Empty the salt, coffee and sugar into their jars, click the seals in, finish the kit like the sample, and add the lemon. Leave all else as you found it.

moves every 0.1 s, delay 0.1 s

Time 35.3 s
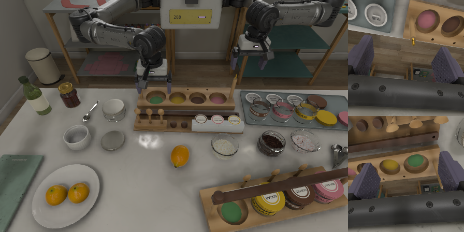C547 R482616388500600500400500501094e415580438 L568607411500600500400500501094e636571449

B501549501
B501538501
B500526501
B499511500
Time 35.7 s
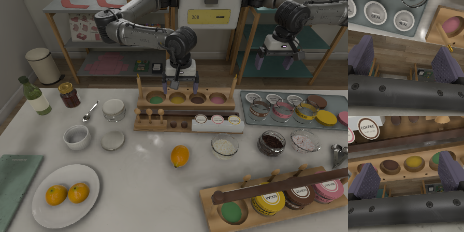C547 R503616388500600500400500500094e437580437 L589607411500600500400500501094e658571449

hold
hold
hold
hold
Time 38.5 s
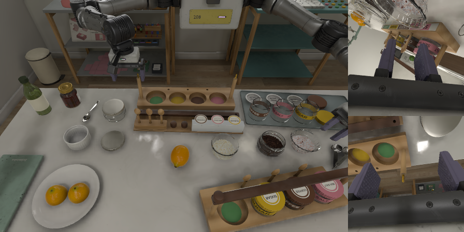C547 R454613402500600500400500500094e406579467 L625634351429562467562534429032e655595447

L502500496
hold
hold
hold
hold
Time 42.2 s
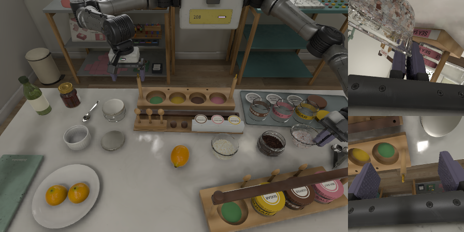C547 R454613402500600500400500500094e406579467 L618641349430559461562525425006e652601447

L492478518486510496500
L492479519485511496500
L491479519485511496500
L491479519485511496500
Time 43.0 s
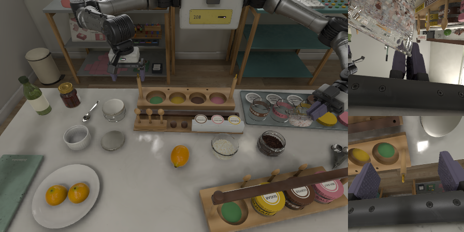C547 R454613402500600500400500500094e406579467 L610623365424551459535479409006e669597461

L494488519485508499500
L495491518484506500500
L496494517485505500500
L498496516486503500500
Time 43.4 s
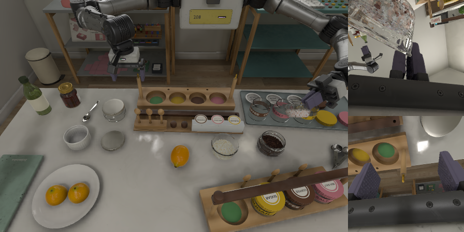C547 R454613402500600500400500500094e406579467 L607618373421543457525457413006e674599468

L500497514486501500500
L501498511488501500500
L500498508491501501500
L499498505493500501500e504500507
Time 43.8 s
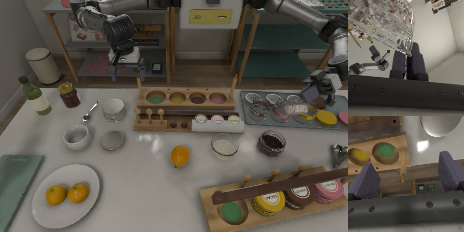C547 R454613402500600500400500500094e406579467 L607617379420534451522441422006e678601475

L500499504495500500500
L501500502498500500500
hold
hold
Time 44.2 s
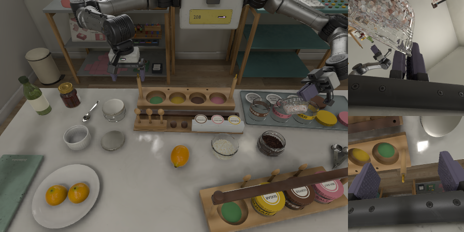C547 R454613402500600500400500500094e406579467 L607617380420531449523437426006e679601477

hold
L500499500
hold
hold
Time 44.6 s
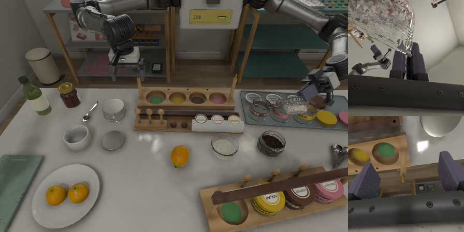C547 R454613402500600500400500500094e406579467 L607617380420531449523437426006e679601477

hold
hold
hold
L500499500499500500500
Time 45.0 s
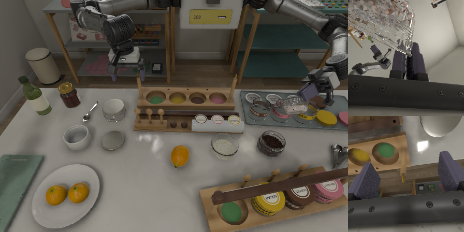C547 R454613402500600500400500500094e406579467 L607617380420531449523437426006e679601477

L500499503495500500500
L500499507492500500500
L500500509491500500500
L501499508491500500500
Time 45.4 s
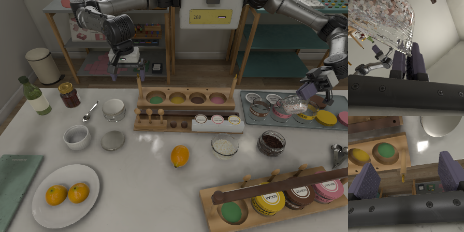C547 R454613402500600500400500500094e406579467 L607616382420527447523431431006e680602479

L501499507492500501500
L501500506493500501500
L500501506494500500500
L500500505494500500500
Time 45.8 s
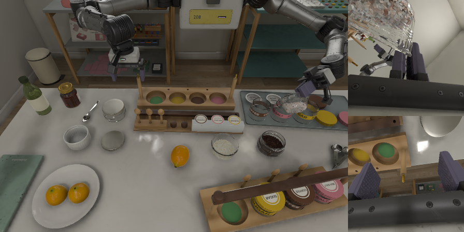C547 R454613402500600500400500500094e406579467 L607616385420520444523424439006e681606484

L500500503495501500500
L499500503496501500500
L499499502496500500500
L500500502497500501500
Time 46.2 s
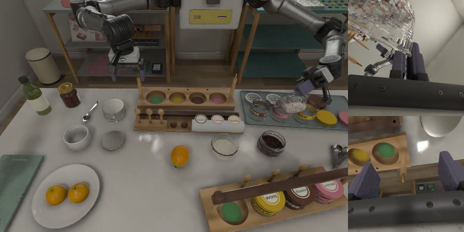C547 R454613402500600500400500500094e406579467 L607617386419517443523420445006e681608486

L500500502497500501500
L500500502497500500500
L500499502497500500500
L500500502498500500500
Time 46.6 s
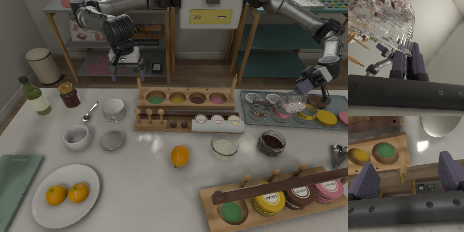C547 R454613402500600500400500500094e406579467 L607617387419514442523418448006e681610487

L500500502498500500500
L500499502497500500500
L500499502497500500500
L500500502498500500500
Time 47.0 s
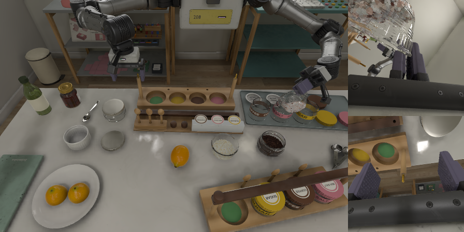C547 R454613402500600500400500500094e406579467 L607617388420512442523416451006e681611488

L500500501498500500500
L500500501497500500500
L500500502
L500500502498500501500
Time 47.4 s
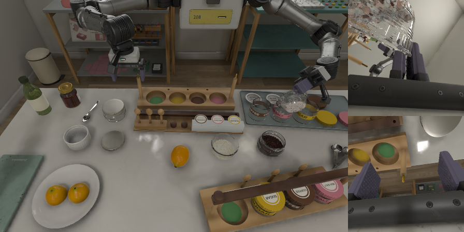C547 R454613402500600500400500500094e406579467 L607617389420510441523414454006e681613489

L500500501497500501500
L500500501
L500499502498500500500
L501500502498500500500
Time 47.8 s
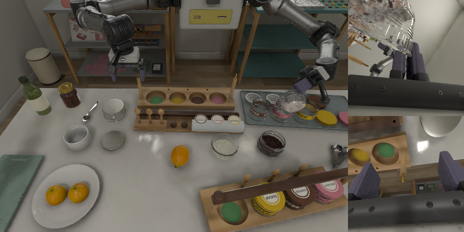C547 R454613402500600500400500500094e406579467 L607617390419507441524413457006e680615490

L500500502498500500500
L500500501497500500500
L500500501
L500500501498500500500
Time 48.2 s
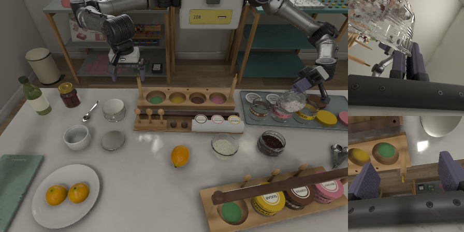C547 R454613402500600500400500500094e406579467 L607617391419506441523412460006e680616491

L500499501497500500500
L500500502
L500500502498500500500
L500500502498500500500
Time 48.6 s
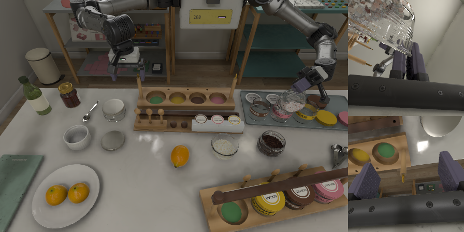C547 R454613402500600500400500500094e406579467 L607617391419504441523410462006e680617492

L500500501498500500500
L499500501498500500500
L500500501498500500500
L500499502498500501500
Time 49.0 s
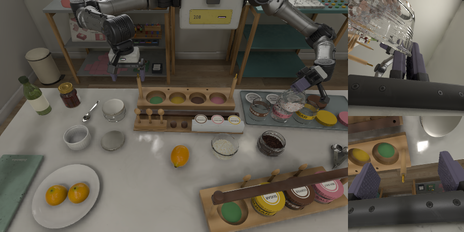C547 R454613402500600500400500500094e406579467 L607617392420503441523409465006e679619493

L500499502497500501500
hold
L500500501498500500500
L500499501498500500500
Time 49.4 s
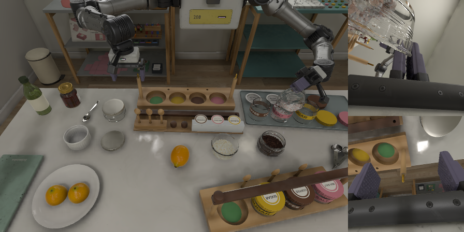C547 R454613402500600500400500500094e406579467 L607617393420500441524408468006e679621494

L500500502498500500500
L500500502498500500500
hold
L500499500499500500500
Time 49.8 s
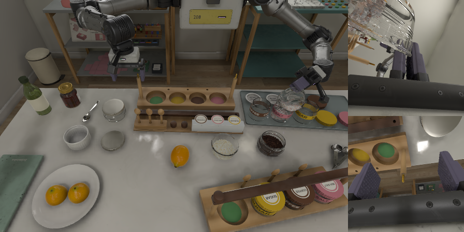C547 R454613402500600500400500500094e406579467 L607617393420499441524408470006e678622495

hold
hold
hold
hold
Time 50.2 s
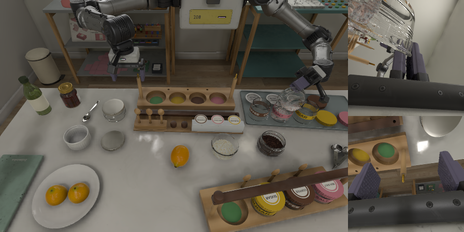C547 R454613402500600500400500500094e406579467 L607617393420498441524407471006e678622495

L501500500
hold
hold
L500500499
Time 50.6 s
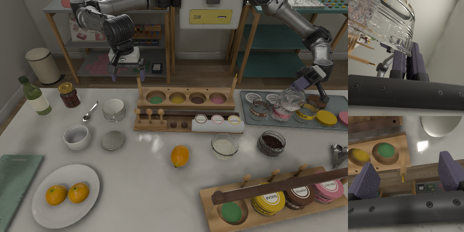C547 R454613402500600500400500500094e406579467 L607617393420498441524407471006e678623495

hold
hold
hold
hold
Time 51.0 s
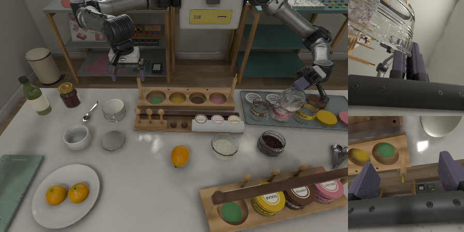C547 R454613402500600500400500500094e406579467 L607617393420498441524407471006e678623495

hold
hold
L500500501499500500500
L500500502498500500500
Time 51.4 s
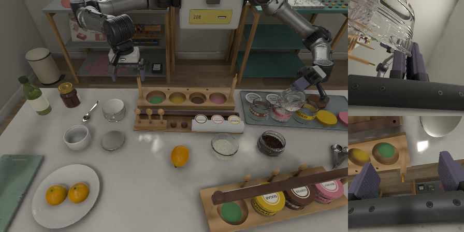C547 R454613402500600500400500500094e406579467 L607617393420498441524407471006e678623495

L500500502498500500500
L500500501498500500500
L500500501498500500500
L500500501498500500500
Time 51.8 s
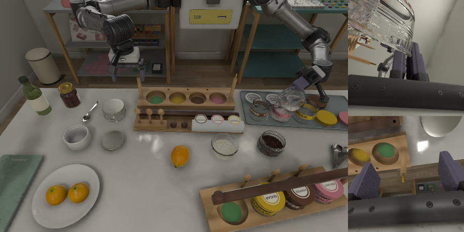C547 R454613402500600500400500500094e406579467 L607617394420497441523407473006e677624496

L500500502498500500500
L500500502498500500500
L500500502498500500500
L500500501497500501500
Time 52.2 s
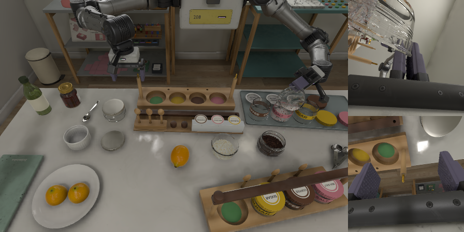C547 R454613402500600500400500500094e406579467 L607618395420495441523406476006e677625497

L500499501
L500500502498500500500
L501500502498500500500
L501500501498500500500
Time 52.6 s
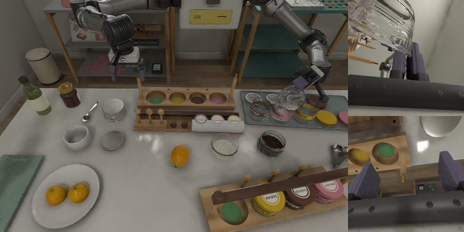C547 R454613402500600500400500500094e406579467 L608618396420493441524405479006e676627498

L500500501498500500500
L500500501498500500500
L500500502498500500500
L500500502497500500500
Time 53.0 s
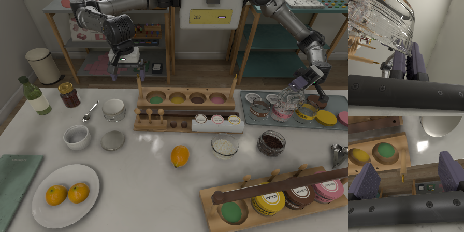C547 R454613402500600500400500500094e406579467 L608618396420491441524405482006e675629499

hold
L500500501498500500500
L500500502498500500500
L500500502498501500500
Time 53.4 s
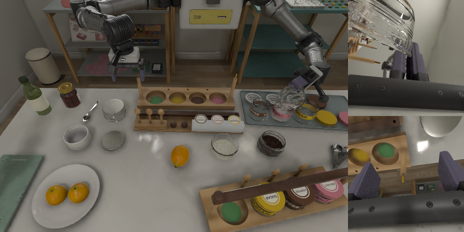C547 R454613402500600500400500500094e406579467 L608618397420490441524404485006e674631500

L500500502497500500500
L500500501497500500500
L500500502498500500500
L500500502497500501500
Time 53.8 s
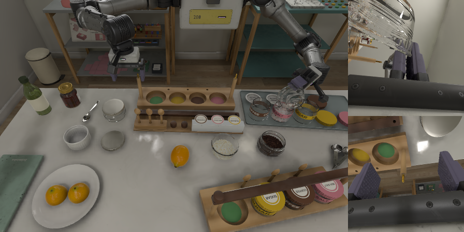C547 R454613402500600500400500500094e406579467 L608618398419488442523404488006e673633501

L500500502496500501500
L500501503496500500500
L500501503496500500500
L500501503496500500500
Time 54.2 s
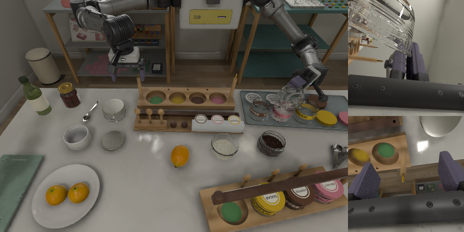C547 R454613402500600500400500500094e406579467 L608618399420484443524403493006e671636502

L500501503496500500500
L500501504495500500500
L500501504494500500500
L500501504494500500500
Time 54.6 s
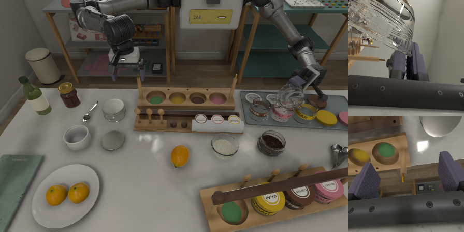C547 R454613402500600500400500500094e406579467 L608619400419480444524403500006e668639504

L500501504494500501500
L500502505494500501500
L500502505494500500500
L500502505493500500500
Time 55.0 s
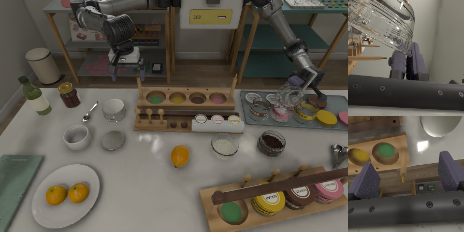C547 R454613402500600500400500500094e406579467 L608620402420475446524403509006e664644506

L500502504493500500500
L499502504493500500500
L500501503
L500500502498500500500
